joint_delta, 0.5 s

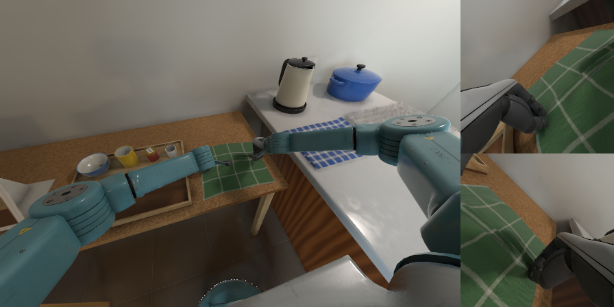R joints 84 51 -105 95 -150 45 -101, 588 -285 16, 9 -1 -100, 100 -4 9, 0, tips 13 35 123, 19 44 123, 4 44 124. L joints 76 -1 -93 65 27 -65 80, 598 -55 17, 8 -1 -100, -100 4 -8, 0, tips 15 -32 125, 21 -47 125, 4 -47 125. Torso joints 256. Base. Head -18 47. Camera 164 -24 550, 65 -21 -73, -30 -95 0

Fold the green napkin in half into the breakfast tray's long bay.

R500500500500499500500500t504515495i501490496m500497498 L499500499499498502502499t502478492i498513494m501506496 B500500500
